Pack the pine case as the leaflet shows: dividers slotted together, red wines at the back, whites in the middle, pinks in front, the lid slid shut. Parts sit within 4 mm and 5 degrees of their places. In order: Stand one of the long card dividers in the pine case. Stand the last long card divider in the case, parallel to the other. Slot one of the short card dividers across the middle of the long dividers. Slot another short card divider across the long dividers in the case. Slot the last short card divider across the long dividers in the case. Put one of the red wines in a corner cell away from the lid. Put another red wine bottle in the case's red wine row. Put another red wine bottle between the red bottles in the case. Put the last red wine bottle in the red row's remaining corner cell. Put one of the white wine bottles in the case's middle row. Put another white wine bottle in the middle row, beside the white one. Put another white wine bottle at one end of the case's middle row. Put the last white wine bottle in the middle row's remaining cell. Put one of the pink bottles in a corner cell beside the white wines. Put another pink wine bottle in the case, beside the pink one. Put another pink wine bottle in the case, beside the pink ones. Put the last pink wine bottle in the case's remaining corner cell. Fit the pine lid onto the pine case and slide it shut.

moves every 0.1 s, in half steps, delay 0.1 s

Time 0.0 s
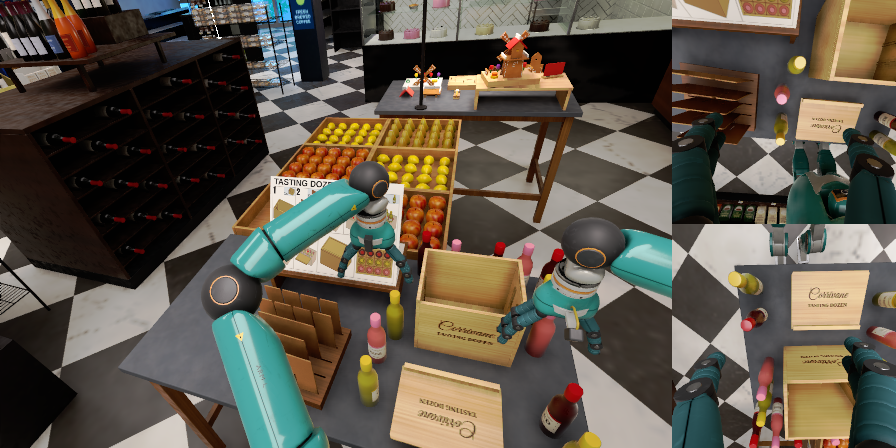C538 R582648340500600501404500528126t500425646i512574647m488574647e641603295 L509640382500600499596500472126t500575645i512426647m488426647e449602341

hold
R500494500e502506506 L500494500
R499480498e505512515 L499480498e498506512
R499466498502500499500e504508520 L499464498502500499500e498502516
R499452498e501498517 L497452499e501488513
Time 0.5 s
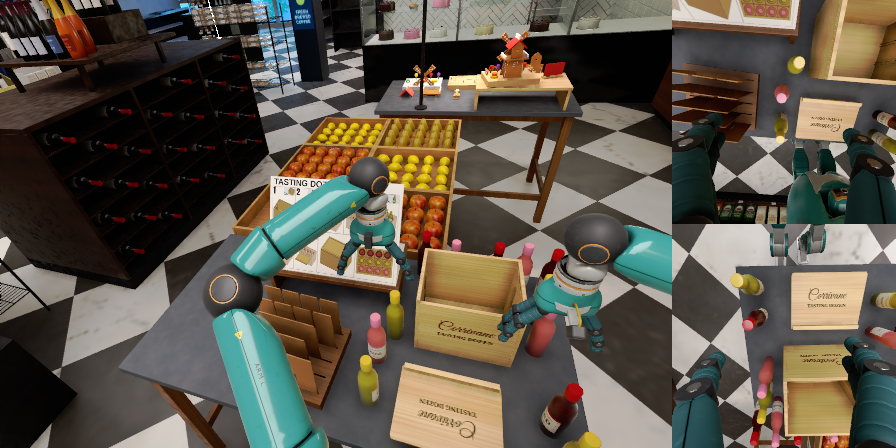C538 R582643340500600501404500528126t500425646i512574647m488574647e641604298 L509636381500600500596500472126t500575645i512426647m488426647e449602343

R498442496502500499500e495486513 L498440496502500499500e508476508
R499448498e494480507 L498446496e507472501
R499462498e494476501 L499458498e506470498
R500462500e495474498 L501462497502500499500e505468496
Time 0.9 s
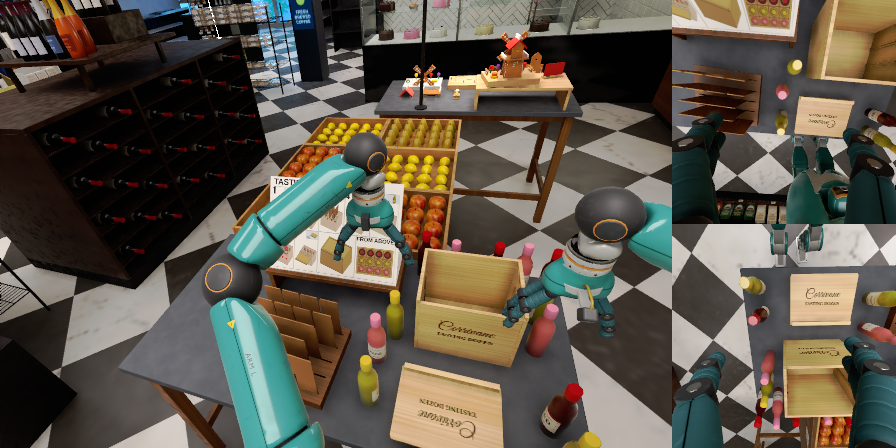C538 R581632339500600502404499528126t500425646i512574647m488574647e640600299 L508624381501600501596500472126t500575645i512426647m488426647e450596343

R499460498502500499500e491472495 L499460498e504466494
R499460498e492470492 L499460498e508462492
R501460497e489470490 L499460498e510462489
R500462500e486472488 L500460500e512462486
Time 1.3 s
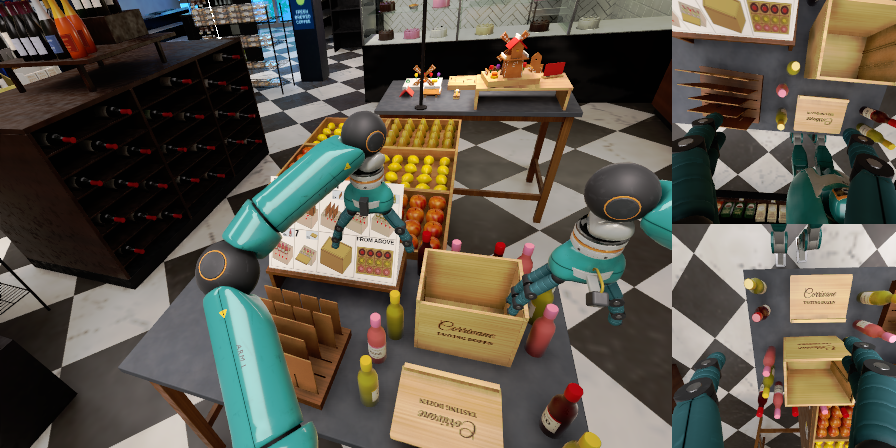C538 R581624339501600503404500528126t500425646i512574647m488574647e638595298 L508616380501600502596499472126t500575645i512426647m488426647e451590342

R501466502e484478489 L501466502e515468485
R502478504498500501500e482488488 L502480504499500503500e520476485
R502494506496500502500e480500489 L501496508496500502500e522484486
R503508507496500502500e487514499 L502510510496500502500e515500495
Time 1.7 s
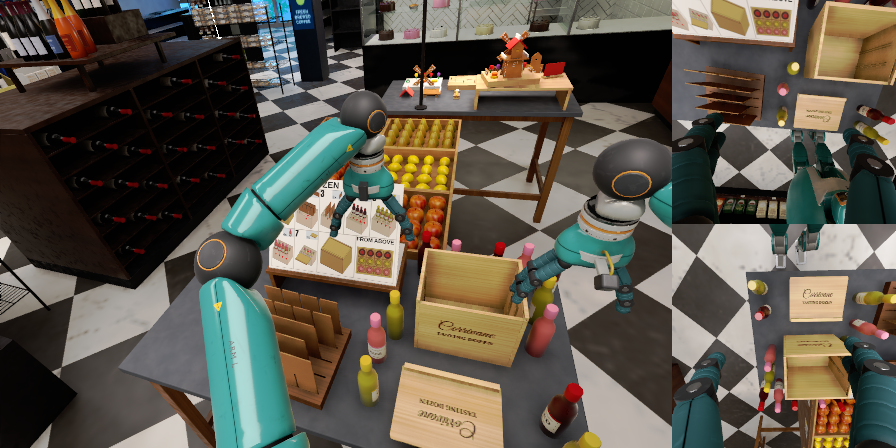C538 R581617339500600503404499528126t500425646i512574647m488574647e635591296 L508609380500600501596500472126t500575645i512426647m488426647e454583339

R502514506496500500500 L501516508e507510506
hold
L499488498502500499500
hold
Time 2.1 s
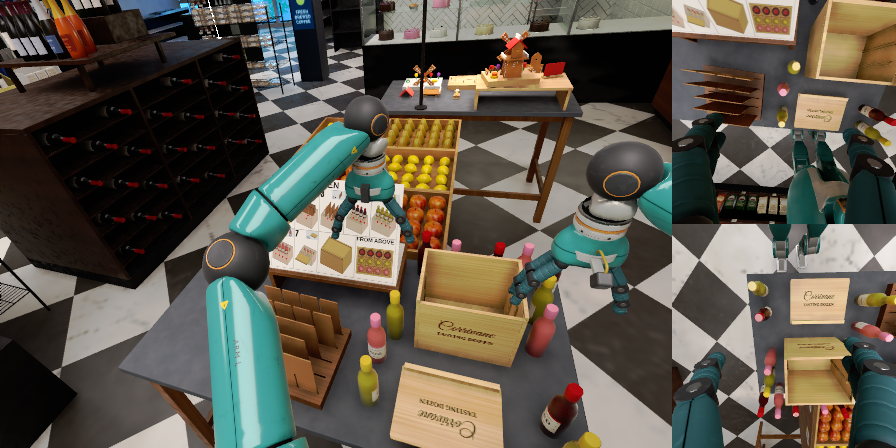C538 R582619341500600500404500528126t500425646i512574647m488574647e633593296 L509612382500600499596500472126t500575645i512426647m488426647e457584339

R497498499502504499500t500506500i500494500m500494500 L498496494500496500500t500494500i500506500m500506500
R493508509500518500500t500512500i500488500m500488500e498480494 L492502497496484500500t500488500i500512500m500512500e496492495
R489514520500536500500i500489500m500489500e493462490 L485506496490470502500t500488500i500512500m500512500e492482491
R484520529502552499500t500510499i500490499m500490499e485456491 L476506489486456502500t500490500i500511500m500511500e487474484
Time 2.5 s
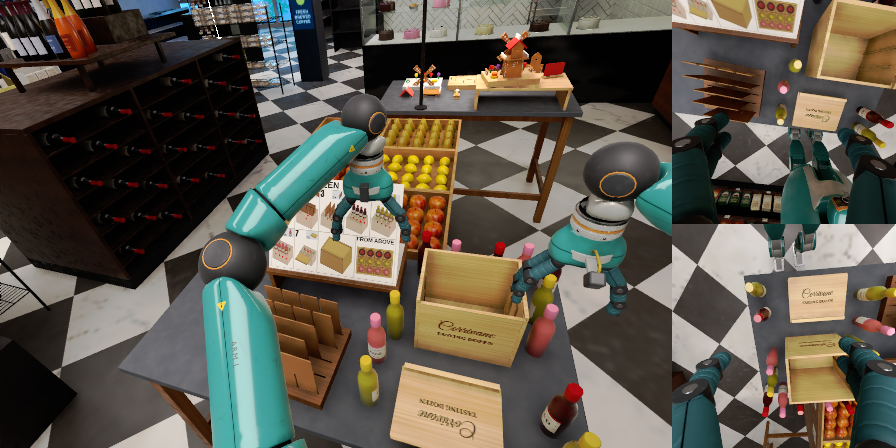C538 R581621342500600500409500542111t500435646i512563647m488563647e632589295 L507612381499600495599500484111t500565646i512437647m488437647e456582337

R482526534502564499500t500507500i500489500m500489500e478470501 L472508486483448501500t500493500i500511500m500511500e481472480
R481528537502568499500t500506500i500489500m500489500e474488511 L469506485481442497500t500495500i500511500m500511500e476476480
R481532537502570499500t500506500i500488500m500488500 L468512487481440495500t500495500i500511500m500511500e469492485
R482530538502570499500t500506500i500489500m500489500 L467510488482440495500t500494500i500511500m500511500
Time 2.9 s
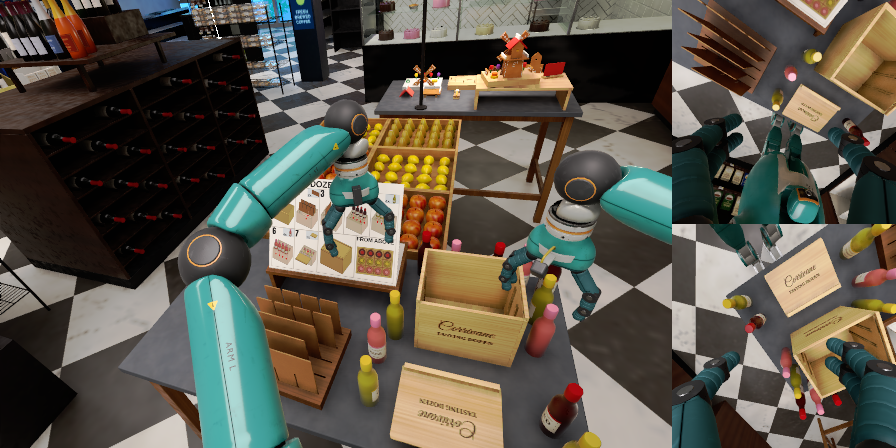C538 R577627349501600500435500576093t500442646i512553647m488553647e628585296 L502614378504599483598500521093t500558646i512448647m488448647e452578334

R479530537502570499500t500507500i500489500m500489500 L468512486483440492500t500492500i500511500m500511500
R478532536502570499500t500508500i500488500m500488500 L467512484483442490500t500492500i500511500m500511500
R479530537502570499500t500509500i500488500m500488500 L465510485484442487500t500491500i500512500m500512500
R482532538500570500500t500509500i500488500m500488500 L465510485486440487500t500491500i500512500m500512500
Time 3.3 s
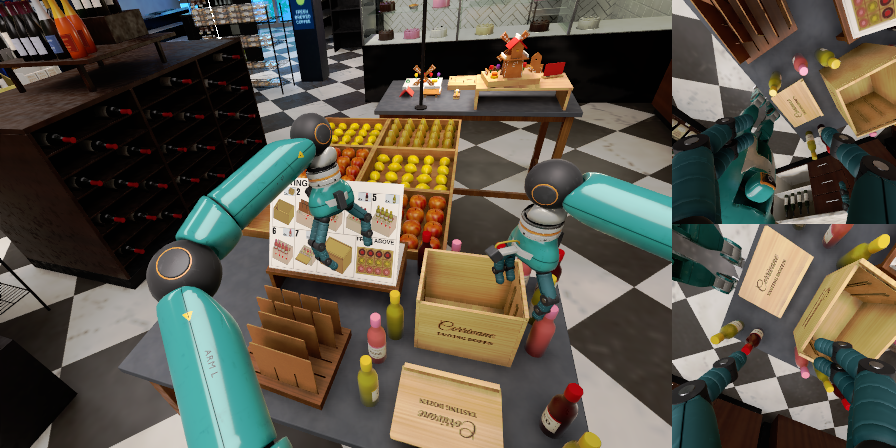C538 R572634358501600500490500600068t500452646i512537647m488537647e619588302 L494617374522594475575500566069t500548646i512462647m488462647e439581330

R481532537502570499500t500509500i500488500m500488500e464508518 L467512484487440486500t500491500i500512500m500512500
R481532537502570499500t500509500i500488500m500488500e461506517 L469512483489442485500t500491500i500512500m500512500
R479528537502568499500t500511500i500487500m500487500 L469510485491448484500t500489500i500506500m500506500
R481534537502568499500t500512500i500494500m500494500 L475508487494458487500t500488500i500506500m500506500
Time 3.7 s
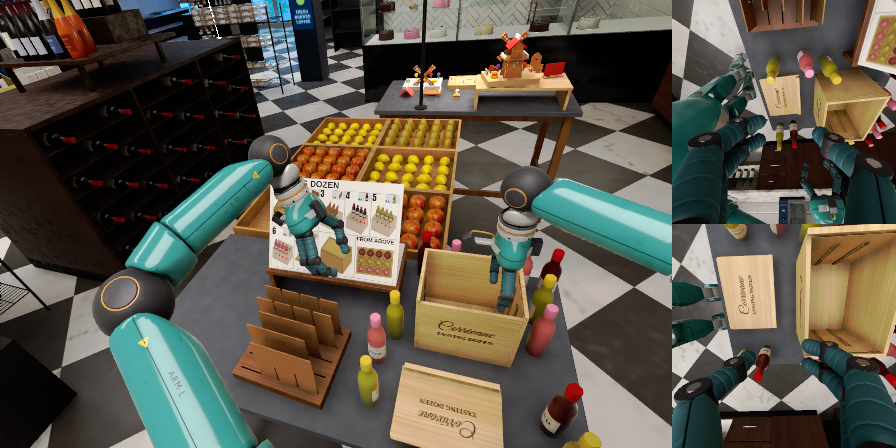C538 R568641366501600500536500593047t500461646i512525647m488525647e613589306 L488619371540590480544500590048t500539646i512474647m488474647e427583323

R484538533502560499500t500512500i500494500m500494500 L483504492498472490500t500487500i500504500m500504500
R490542522502542499500t500513500i500496500m500496500 L494502496498486494500t500497499i500502499m500502499
R494542511500522500500t500504499i500498499m500498499 Lt500491497i500509498m500509498
R498526505500508500500t500509497i500491497m500491497 Lt500495500i500501500m500501500
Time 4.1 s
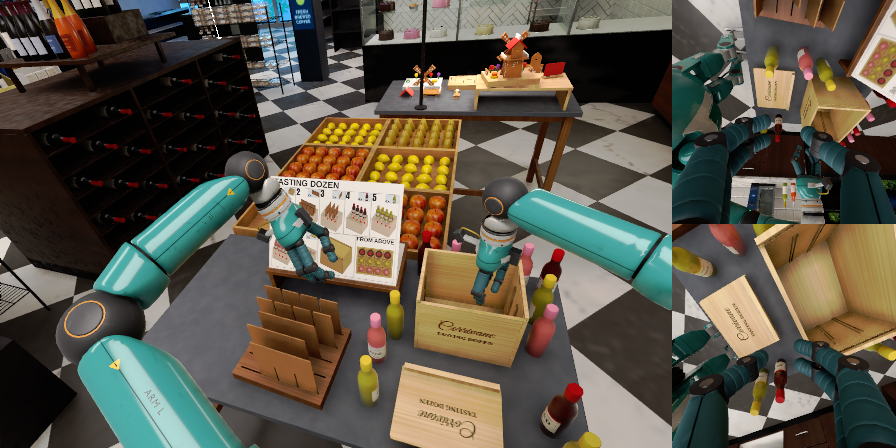C538 R565651372501600499569500572024t500477646i512518647m488518647e605596310 L486620370548587486527500596031t500527645i512479646m488479646e419585316

Rt500505500i500499500m500499500 Lt500489497i500506498m500506498
Rt500509498i500494499m500494499 Lt500501501i500497501m500497501
Rt500516494i500489496m500489496 Lt500500501
Rt500500501i500502501m500502501
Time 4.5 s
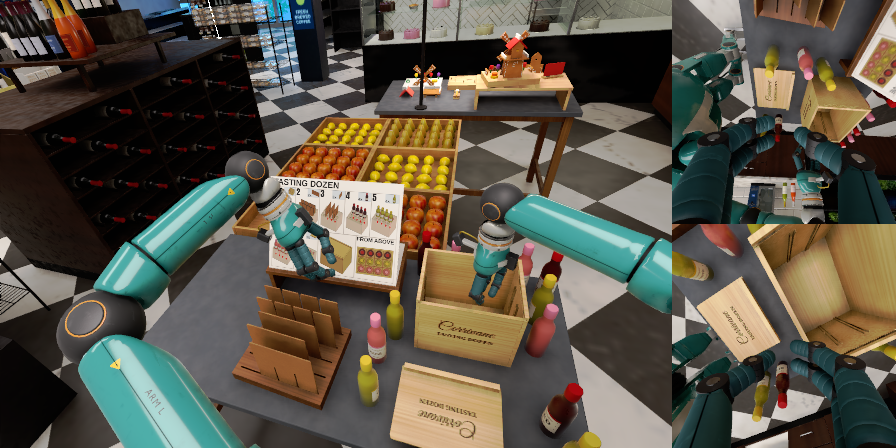C538 R565651372501600499570500572013t500484644i512514646m488514646e605596310 L486620370548587486528500596022t500521644i512482646m488482646e419585316

L500500500
B501501501
B502505504
Ri500502500m500502500 B504510508
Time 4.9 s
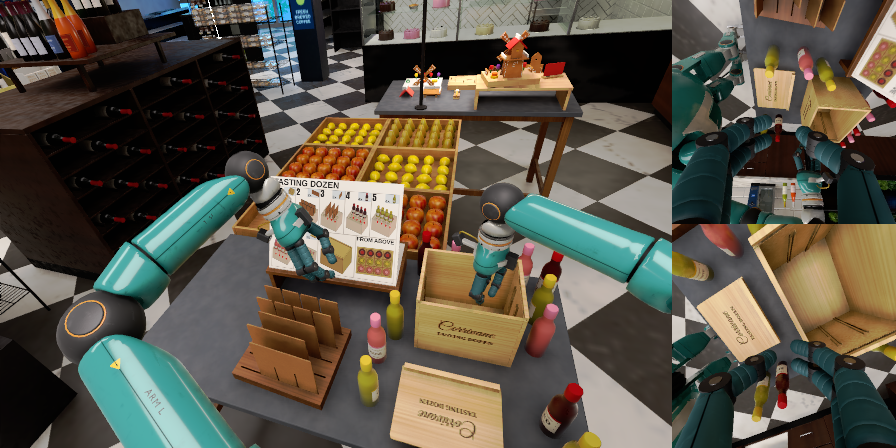C538 R564651373501600500569500572016t500483646i512516647m488516647e604596311 L485620370548587486527500596026t500522646i512479647m488479647e418585316

B506515512
B509519516
R498500501 B510522520
B512526522
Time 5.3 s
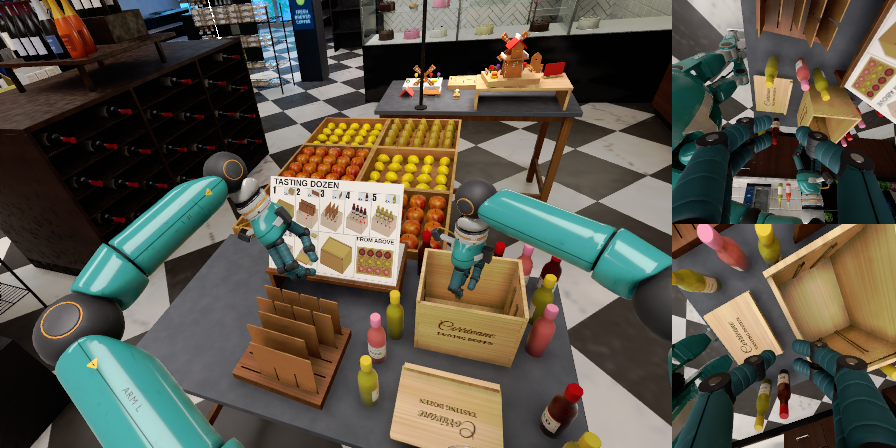C538 R553651379501600500566500575018t500482646i512517647m488517647e597596317 L474620373548587488523500597026t500522646i512479647m488479647e411585316

B513529524
B514532527
B514534530
B515536531
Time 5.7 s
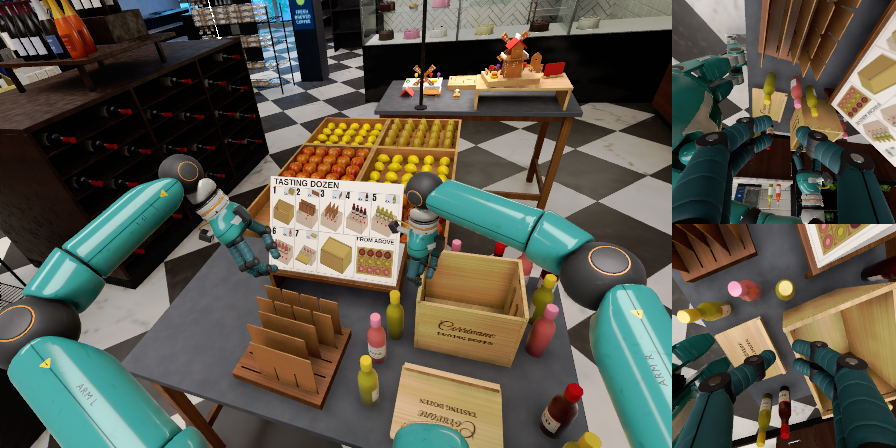C538 R531651389501600500560500580018t500482646i512517647m488517647e581596330 L453620378549587492516500599026t500522646i512479647m488479647e395585316

B516537531
B516538531
B516538532
B516537532
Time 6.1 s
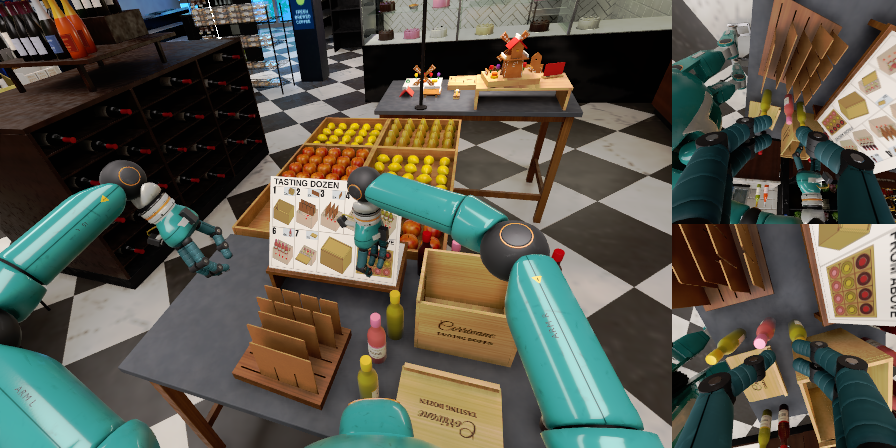C538 R500651401501600500551500586018t500482646i512517647m488517647e553596349 L423620381550587497505500600026t500522646i512479647m488479647e370585313

B515535531
B515534529
B514532527
B513529524
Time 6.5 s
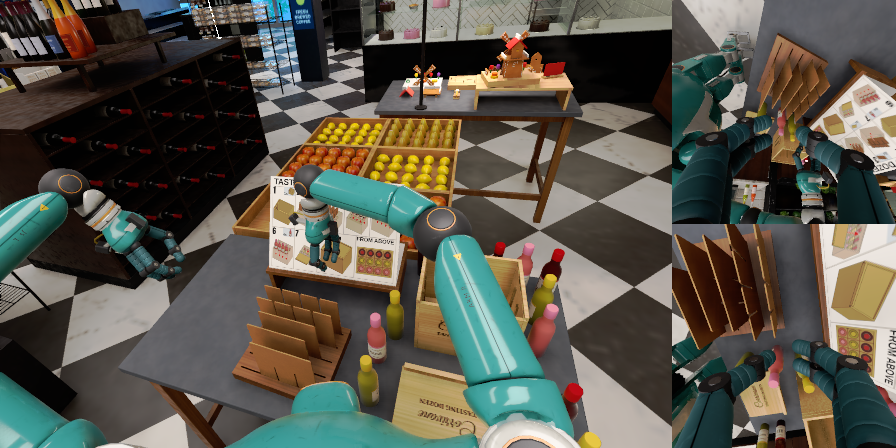C538 R476651407502600500544499590018t500482646i512517647m488517647e536596359 L401620381550587501497500600026t500522646i512479647m488479647e356585309

B511526522
B510522519
B508518516
B506514512
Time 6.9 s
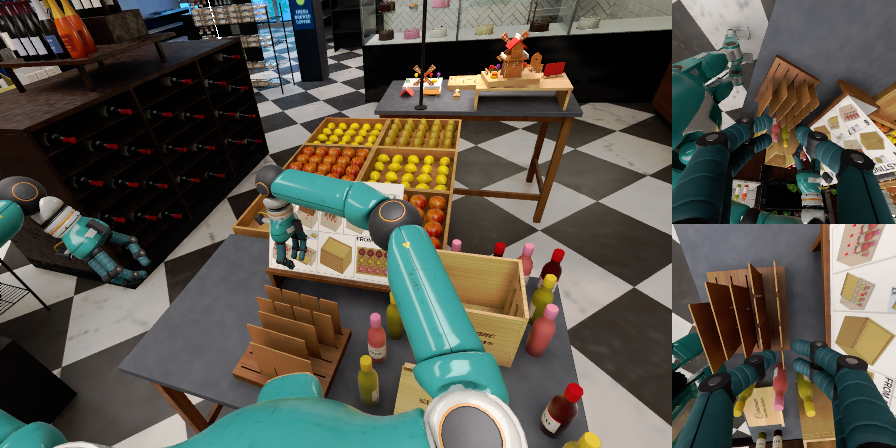C538 R454651411502600500538499593018t500482646i512517647m488517647e515596368 L381620380550587505490500599026t500522646i512479647m488479647e340585304

B504510508
B502505504
hold
hold
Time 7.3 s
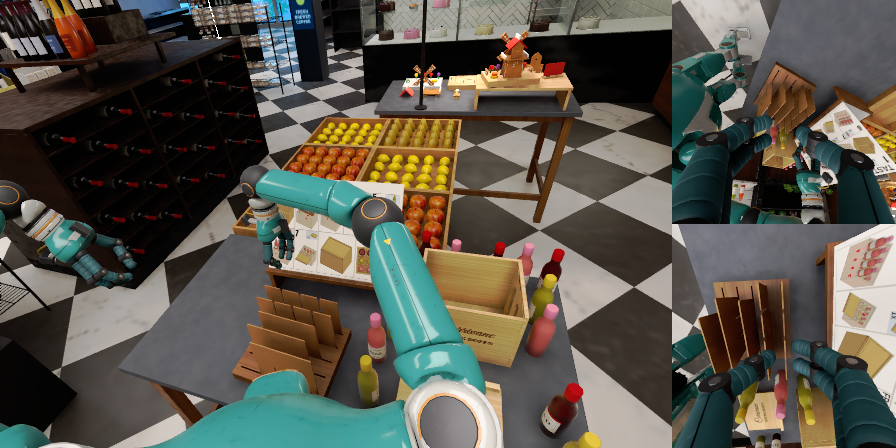C538 R449651412502600500536499593018t500482646i512517647m488517647e511596370 L377620379550587506488500599026t500522646i512479647m488479647e336585303

R500522500
R496548500
R495572498501500502500
R496578500
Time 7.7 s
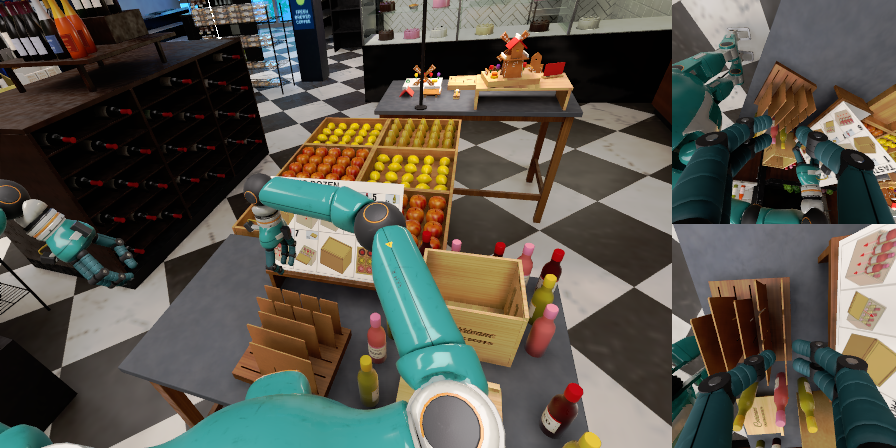C538 R449661411501600500536500593018t500482646i512517647m488517647e512601371 L377620379549587505488500599026t500522646i512479647m488479647e337585303

R498570501
R497552499
R497528499
hold
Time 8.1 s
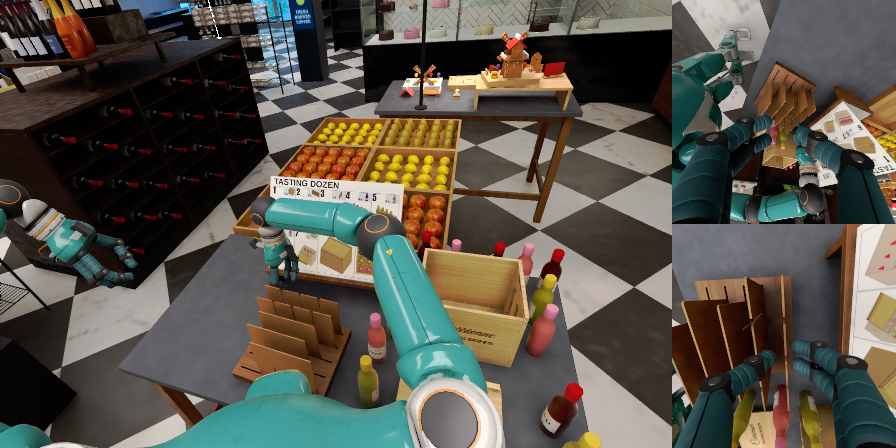C538 R448672411500600500537500593018t500482646i512517647m488517647e512607372 L377620379549587506488500599026t500522646i512479647m488479647e337585303

hold
hold
R501522502e500506500
R501544502498502501500e498518501
R501552502
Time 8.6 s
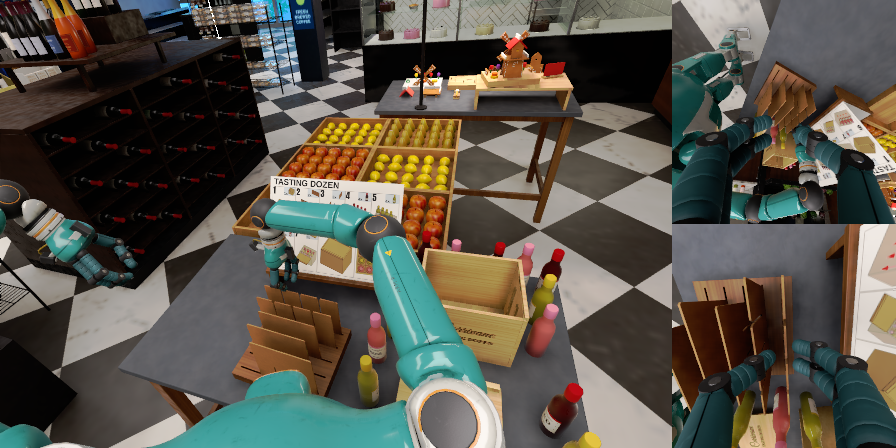C538 R449674412500600501537499593018t500482646i512517647m488517647e511608372 L377620379549587506488500599026t500522646i512479647m488479647e337585303

R501546502
R501528502
hold
hold
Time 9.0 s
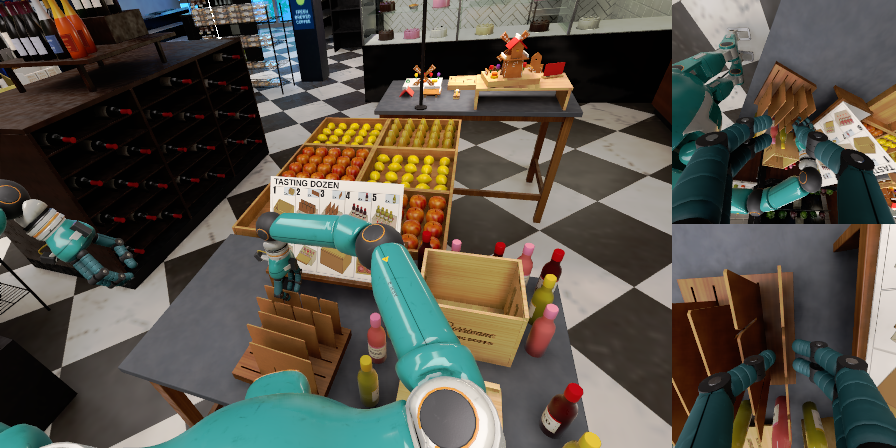C538 R449683412500600499537501593018t500482646i512517647m488517647e511613372 L377620379549587506488500599026t500522646i512479647m488479647e337585303

hold
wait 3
R498500501
hold
hold
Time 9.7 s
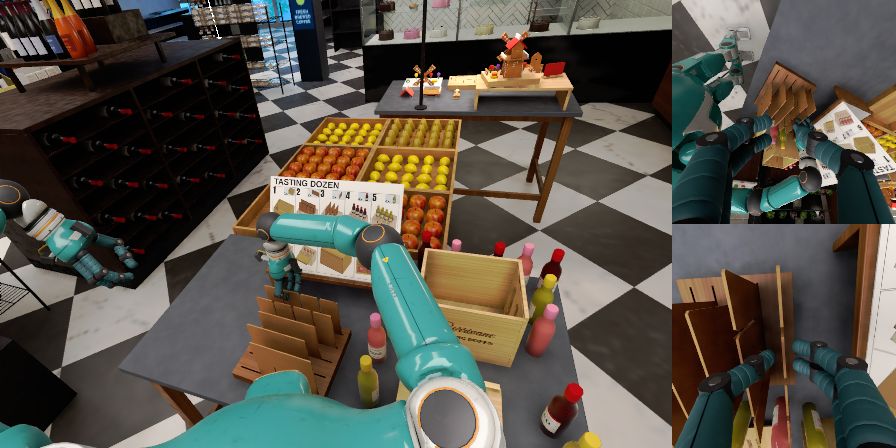C538 R448683412500600500537500593018t500482646i512517647m488517647e510613372 L377620379549587506488500599026t500522646i512479647m488479647e337585303

hold
Rt500505500i500495500m500495500
hold
Rt500505500i500495500m500495500
Rt500505500i500495500m500495500
Rt500505500i500495500m500495500
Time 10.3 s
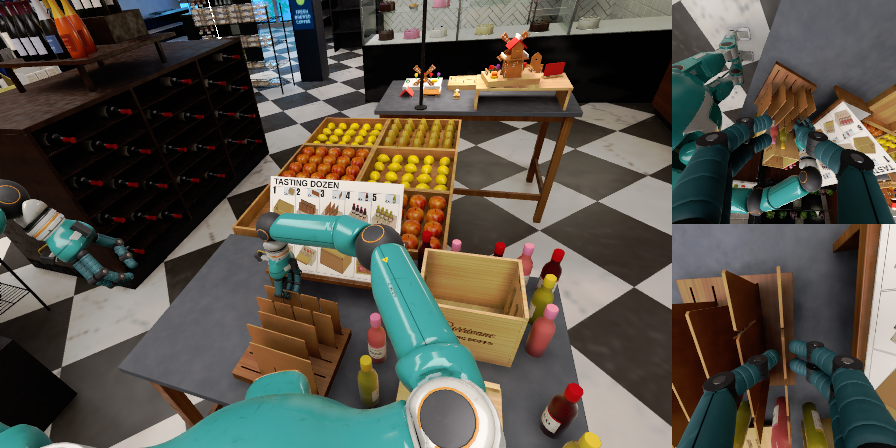C538 R448683412500600500537500593009t500487646i512513647m488513647e510613372 L377620379549587506488500599026t500522646i512479647m488479647e337585303

Rt500505500i500495500m500495500
Rt500505500i500495500m500495500
Rt500501499i500499499m500499499
Rt500510494i500492496m500492496
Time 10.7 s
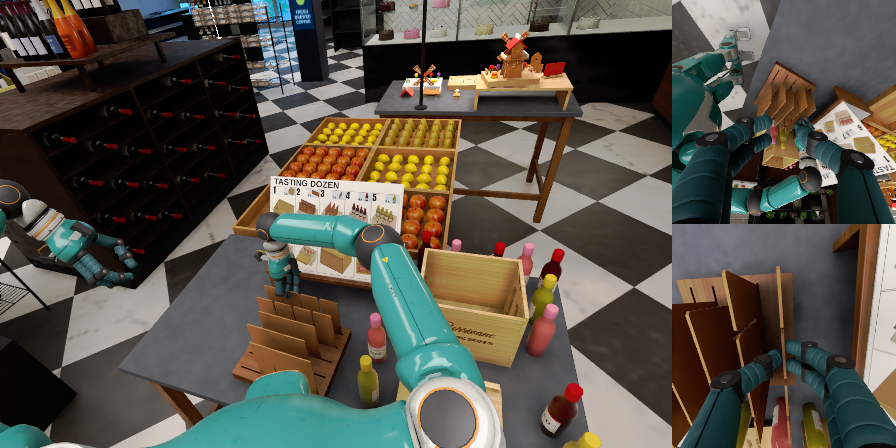C538 R448683412500600500537500593000t500491646i512508647m488508647e510613372 L377620379549587506488500599026t500522646i512479647m488479647e337585303

R500500500t500520488i500485492m500485492
Rt500525485i500481490m500481490
hold
R500486500
R502464499
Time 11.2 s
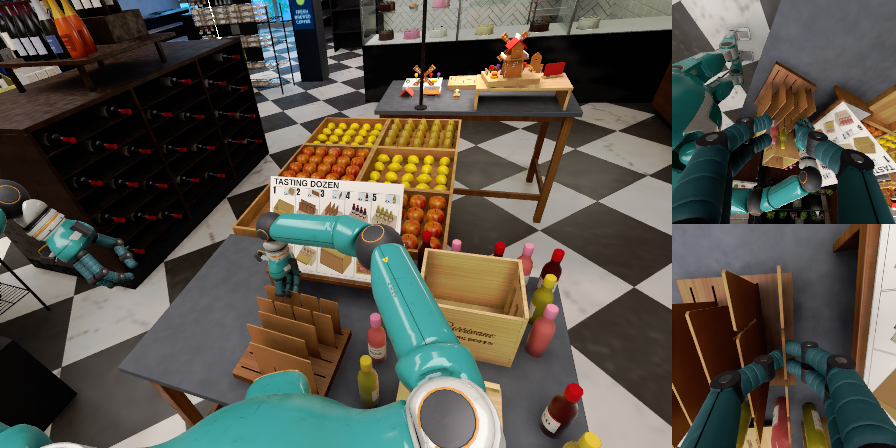C538 R448683412500600500537500593000t500493644i512507646m488507646e510613372 L377620379549587506488500599026t500522646i512479647m488479647e337585303

R515438500
R538418501502500499500
R555404500502502499500e558438497
R563400499e562436493
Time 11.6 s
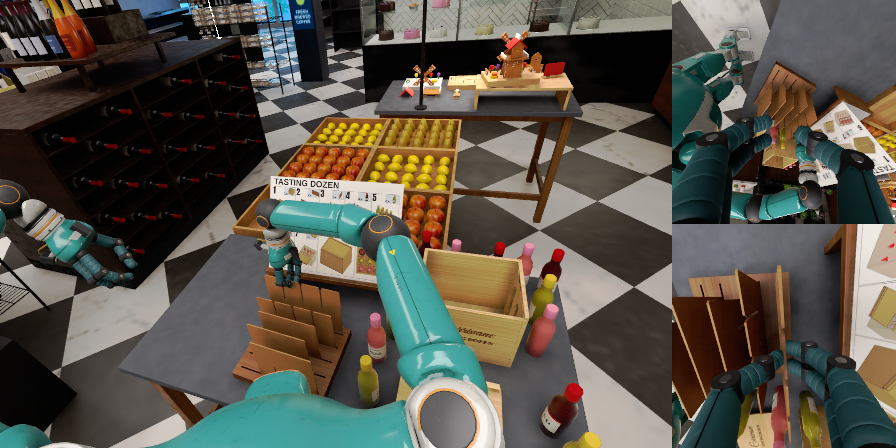C538 R452671412500600501537499593000t500493644i512507646m488507646e515606372 L377620379550587506488500599026t500522646i512479647m488479647e337585303

R567398499500502500500e560442487
R567398499e556448484
R572402500500502500500e555450481
R582416499499502498500e559458481
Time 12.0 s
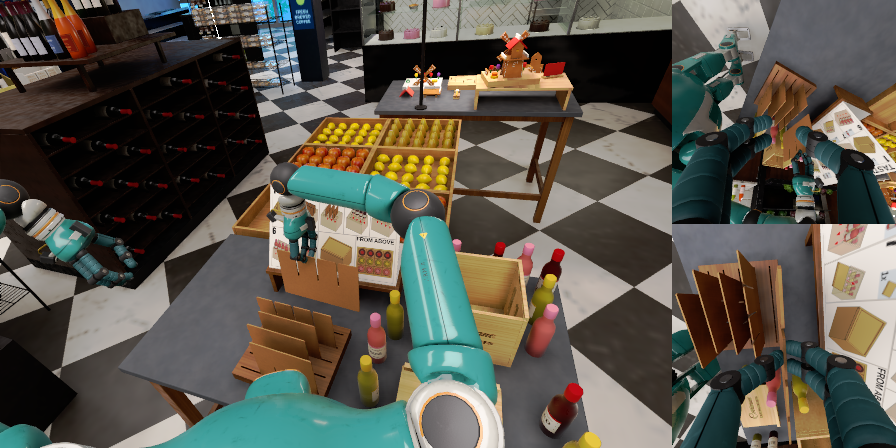C538 R468646412500600502539498592000t500493644i512507646m488507646e532591369 L377620379550587506488500599026t500522646i512479647m488479647e337585303

R594422501501502497500
R603438501501502497500
R609452501502504499500
R617470498
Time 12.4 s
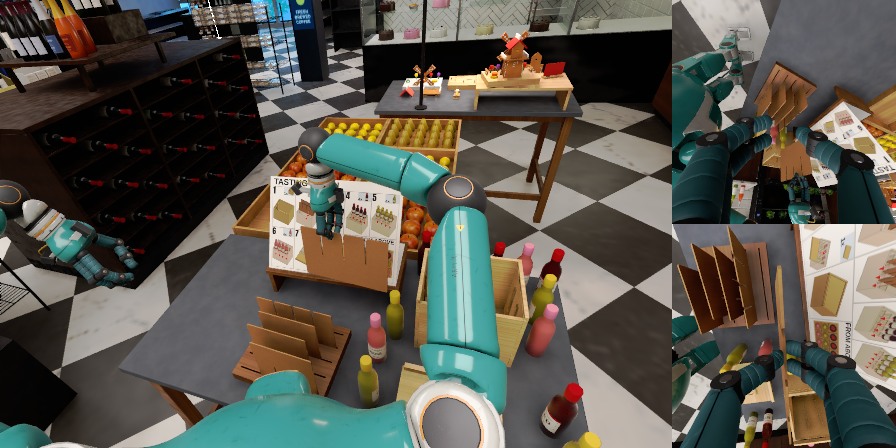C538 R487632412501600503540497592000t500493644i512507646m488507646e544585365 L377620379550587505488500599026t500522646i512479647m488479647e337585303

R621484498501502497500e580494463
R620494500501504497500e576498459
R620498500501504497500e571504458
R622500500501502497500e568508455
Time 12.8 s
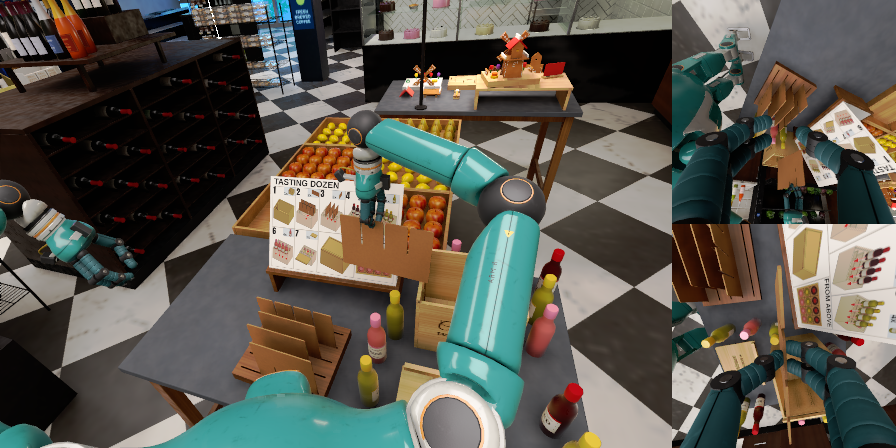C538 R513627412501600504543496590000t500493644i512507646m488507646e562584357 L377620379550587505488500599026t500522646i512479647m488479647e337585303

R622502500502504499500e563510455
R620500500504504498500t500522487m500481490e556506454
R617502499
R610500498501502497500
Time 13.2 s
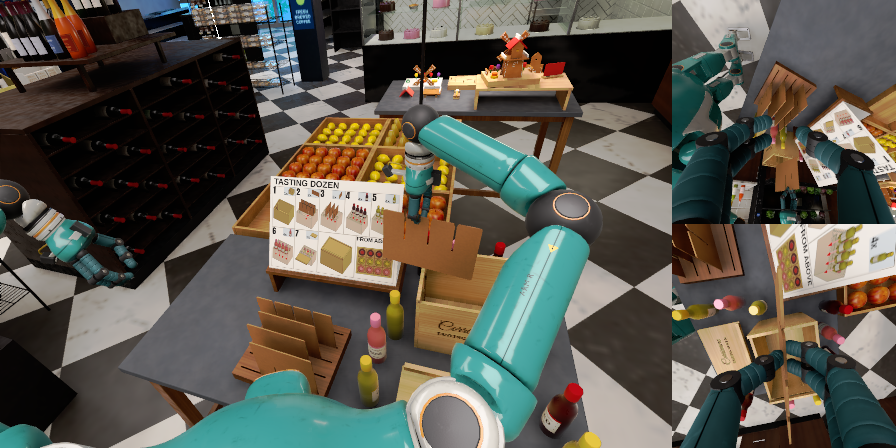C538 R543627413503600506545493589000t500493644i512507646m488507646e579586345 L377620379550587506488500599026t500522646i512479647m488479647e337585303

R598500499501504497500
R578500499
R552502499
R530500500
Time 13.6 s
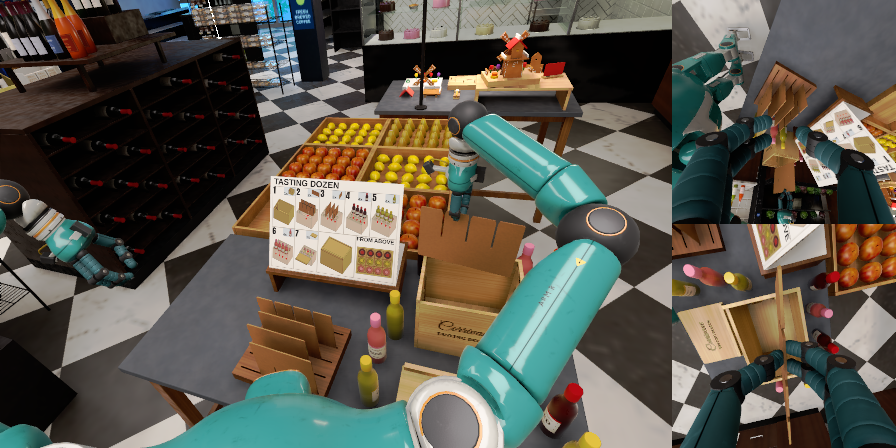C538 R562628412504600507546492588000t500493644i512507646m488507646e584588340 L377620379549587506488500599026t500522646i512479647m488479647e337585303

R516498502
R509500500502502499500
hold
R500500500
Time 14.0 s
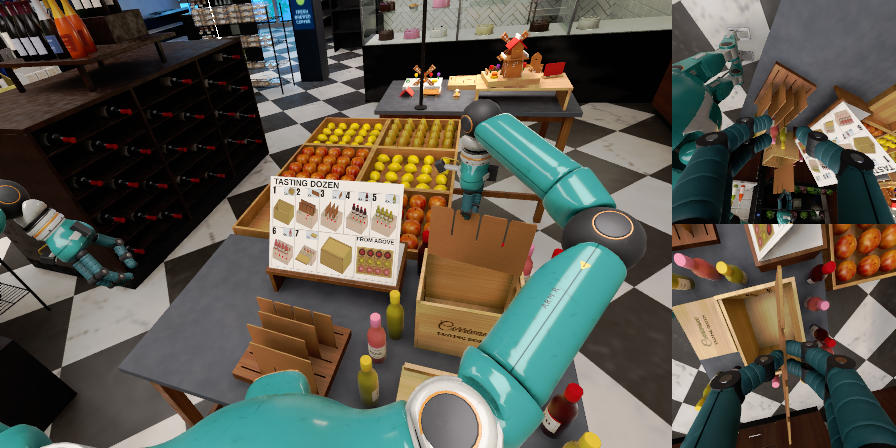C538 R566628413504600507547492588000t500493644i512507646m488507646e585588339 L377620379549587506488500599026t500522646i512479647m488479647e337585303

hold
hold
R499516498499500498500
R498534496
R498542496501496497500
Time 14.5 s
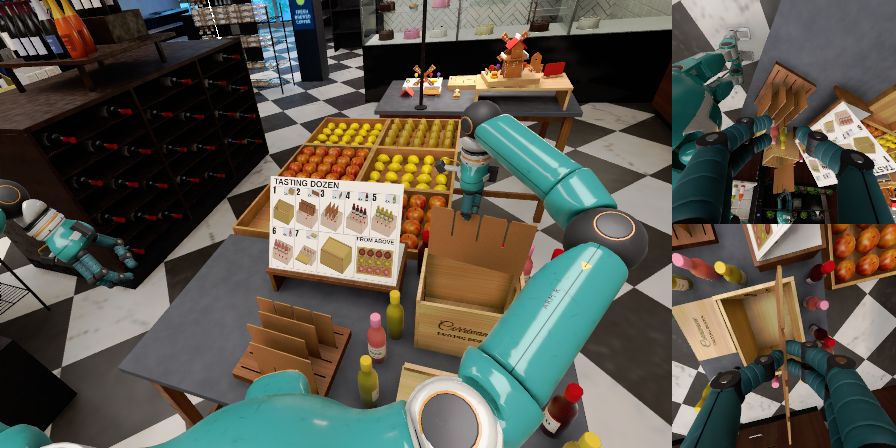C538 R566629413505600508547491588000t500493644i512507646m488507646e585589339 L377620379549587506488500599026t500522646i512479647m488479647e337585303

R499538498502492499500
R498538496500484500500
R497536493500476500500
R498538494500480500500
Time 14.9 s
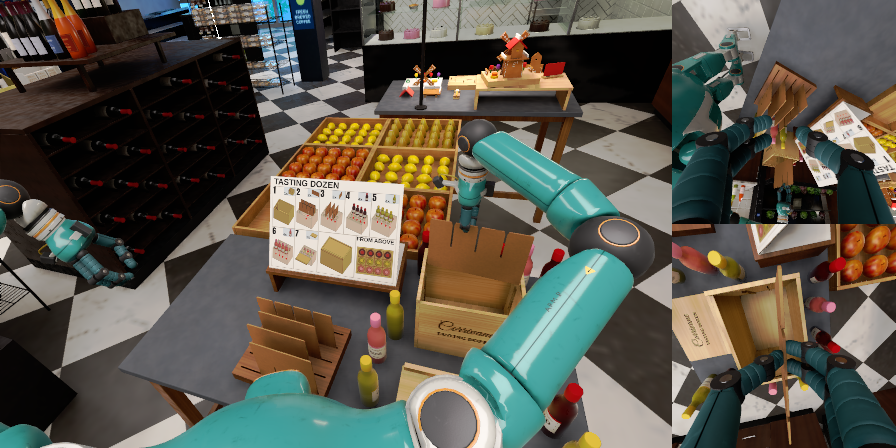C538 R565639412505600508539491592000t500493644i512507646m488507646e588592337 L377620379549587506488500599026t500522646i512479647m488479647e337585303

R500538496501488502500
R501538497500494500500e505504496
R500542500500498500500e502504499
R498558501e503514503
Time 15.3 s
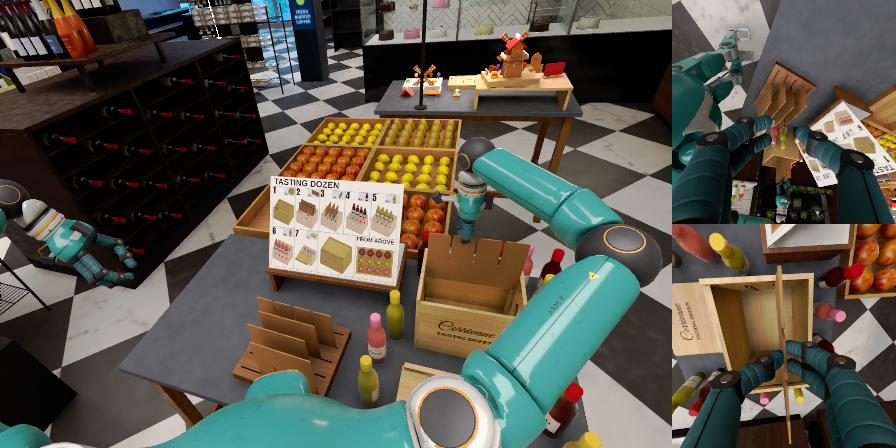C538 R565647411504600509531490595000t500493644i512507646m488507646e589594336 L377620379549587506488500599026t500522646i512479647m488479647e337585303

R500576500e505520502
R502590499e504522505
R500590500
R500588500
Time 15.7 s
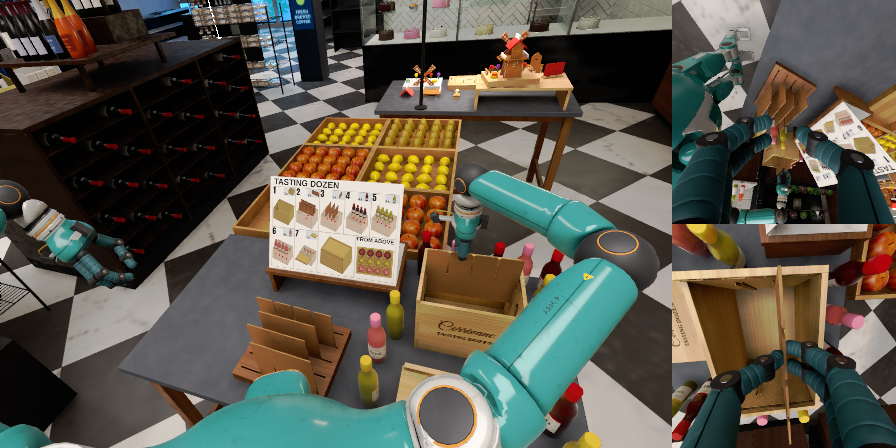C538 R565664411504600509531491595000t500493644i512507646m488507646e590599337 L377620379549587506488500599026t500522646i512479647m488479647e337585303

R502576499
R500560500
R500546500
R500534500
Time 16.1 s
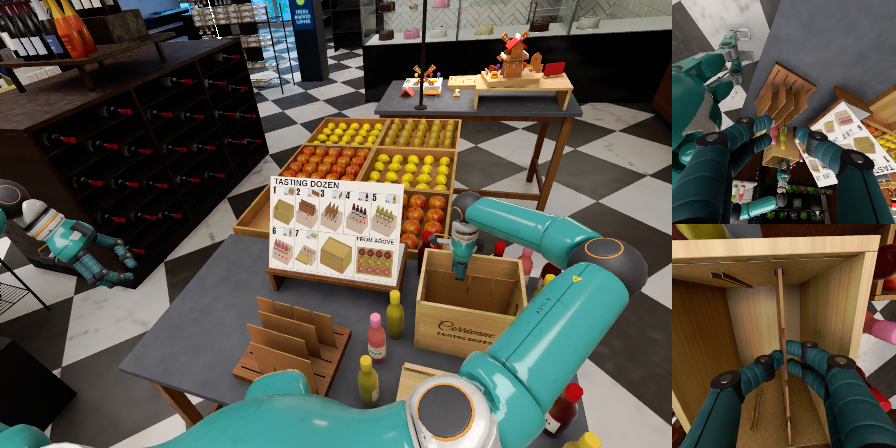C538 R565679411504600508531491595000t500493644i512507646m488507646e590603339 L377620379549587506488500599026t500522646i512479647m488479647e337585303

R501526497
R500516500
R500506500
hold
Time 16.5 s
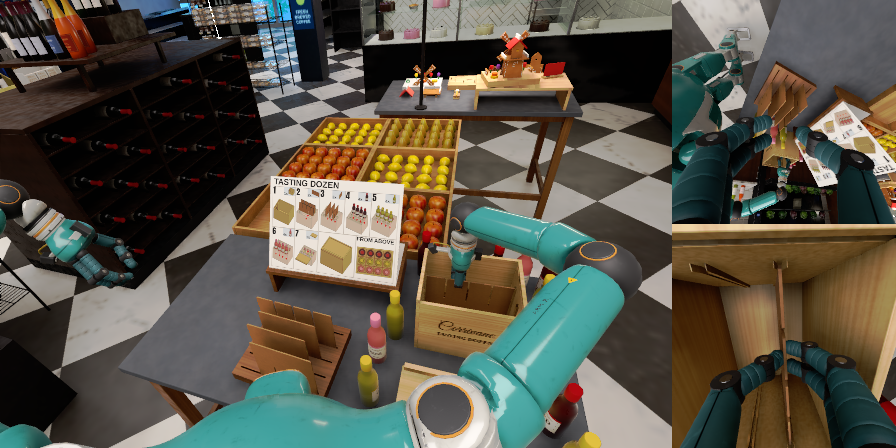C538 R565684411504600509531490595000t500493644i512507646m488507646e590605339 L377620379549587506488500599026t500522646i512479647m488479647e337585303

hold
Rt500516492i500485493m500485493
Rt500506498i500495498m500495498
Rt500499500i500501500m500501500
Rt500498500i500502500m500502500
Rt500497500i500503500m500503500
Rt500496500i500504500m500504500
hold
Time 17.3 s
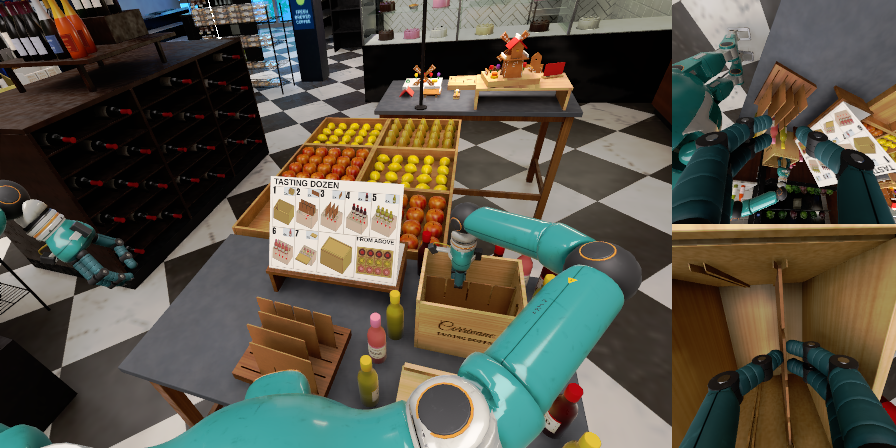C538 R565685411504600509531491595003t500490645i512510646m488510646e590605339 L377620379549587505488500599026t500522646i512479647m488479647e337585303

Rt500497500
Rt500497500i500502500m500502500
hold
R500496500t500498500
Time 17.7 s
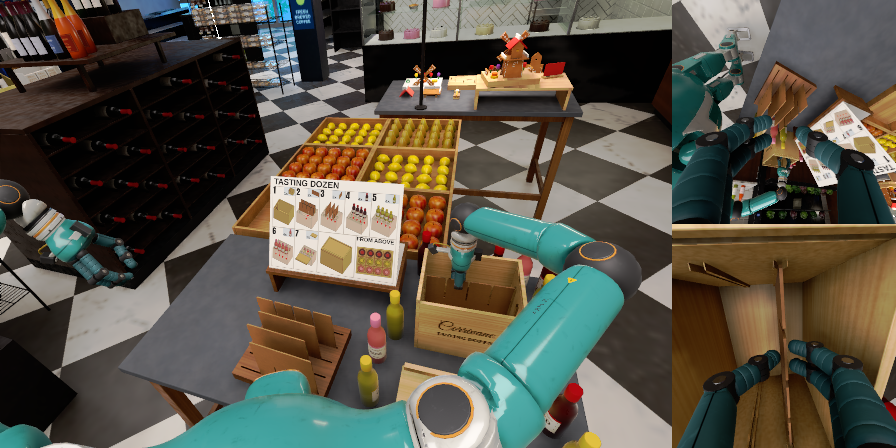C538 R565684411504600509531491595010t500486645i512513646m488513646e590605339 L377620379549587506488500599026t500522646i512479647m488479647e337585303

R499472498
R499444498
R494424496
R483422496
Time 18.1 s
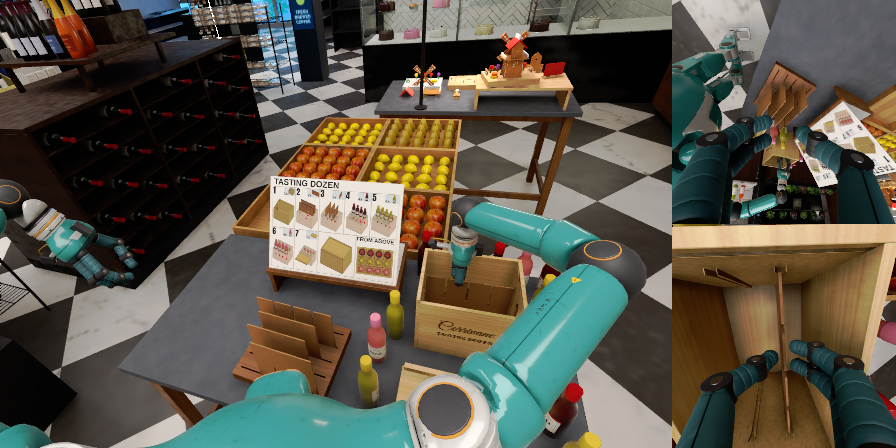C538 R565678411504600509531490595012t500485645i512514646m488514646e590603338 L377620379549587506488500599026t500522646i512479647m488479647e337585303

R451442497498500501500e487476510
R420470496
R395490495497502499500
R384498494496502502500
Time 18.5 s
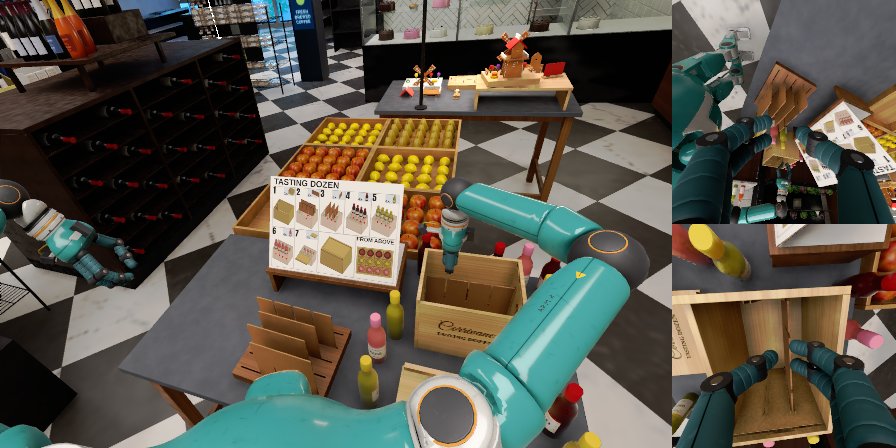C538 R555666410503600508531491595012t500485645i512514646m488514646e588598340 L377620379549587505488500599026t500522646i512479647m488479647e337585303

R380502495496502502500
R382502494e447496553
R379500493498502501500e442494551
R381500492497502503500e437498551
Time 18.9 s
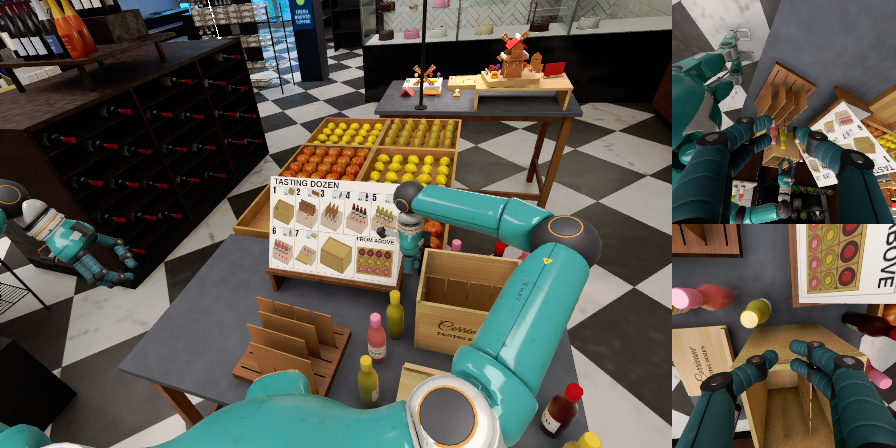C538 R529666408503600506532493594012t500485645i512514646m488514646e578598351 L377620379549587505488500599026t500522646i512479647m488479647e337585303

R382502494497502503500
R382504494
R380500495498502501500
R380500495498502501500e411500541
